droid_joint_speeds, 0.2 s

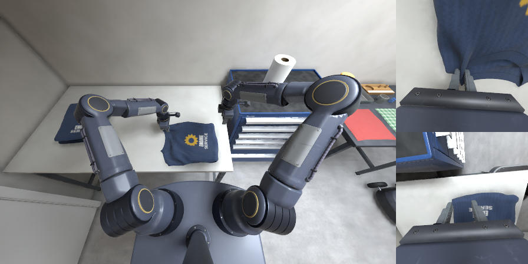R joints 12 43 31 94 -51 58 -47, 519 -149 987, 10 0 -99, -99 0 -10, 46. L joints 20 63 27 82 -59 54 -54, 547 207 835, 0 0 -100, -100 0 0, 11. Torso joints 587. Base. Head 0 57. Camera 43 0 1587, 54 0 -84, 0 -100 0

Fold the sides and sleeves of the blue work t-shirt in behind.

[0.00, 0.00, 0.00, 0.00, 0.00, 0.00, 0.00, 0.59, 0.00, -0.02, 0.00, 0.02, 0.01, 0.00, 0.00, 0.95, 0.000, 0.000, 0.000, 0.00, 0.00, 0.00]
